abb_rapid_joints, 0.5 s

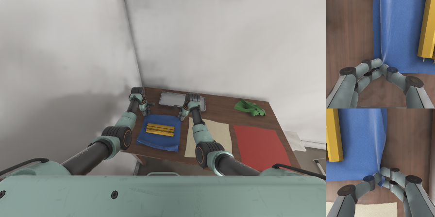R joints 24 -8 68 3 -91 13, 547 -131 828, 1 18 -98, 99 -16 -2, 0, tips 0 -6 144, 12 6 145, -12 5 145. L joints 36 -9 48 0 -86 -4, 587 127 827, -3 -12 -99, -99 16 1, 0, tips 0 7 144, 12 -6 145, -12 -5 146. Torso joints 807. Base. Head 0 55. Camera 127 0 1558, 57 0 -82, 0 -100 0
T_ROB_R: MoveAbsJ [23.7,-7.9,68.3,3.4,-90.7,12.6], vmax, fine, tool0;
T_ROB_R: g_MoveTo 0.0;
T_ROB_R: Set_thumb [0.0,-6.5,143.6];
T_ROB_R: Set_index [11.5,6.5,145.1];
T_ROB_R: Set_middle [-11.5,5.4,145.2];
T_ROB_L: MoveAbsJ [36.2,-8.6,48.4,0.0,-85.8,-4.1], vmax, fine, tool0;
T_ROB_L: g_MoveTo 0.0;
T_ROB_L: Set_thumb [0.0,7.0,144.1];
T_ROB_L: Set_index [11.5,-6.4,145.3];
T_ROB_L: Set_middle [-11.5,-5.0,145.7];
Set_torso [807.5];
Set_base [0.0,0.0,0.0];
Set_head [0.1,54.9];

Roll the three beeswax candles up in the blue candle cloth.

T_ROB_R: MoveAbsJ [25.9,-7.5,64.9,3.2,-87.9,12.8], vmax, fine, tool0;
T_ROB_R: Set_thumb [0.0,-4.3,142.8];
T_ROB_R: Set_index [11.5,4.5,144.2];
T_ROB_R: Set_middle [-11.5,2.6,144.0];
T_ROB_L: MoveAbsJ [38.1,-8.8,45.2,-0.2,-81.8,-4.1], vmax, fine, tool0;
T_ROB_L: Set_thumb [0.0,3.0,142.2];
T_ROB_L: Set_index [11.5,-3.9,144.3];
T_ROB_L: Set_middle [-11.5,-0.3,144.2];
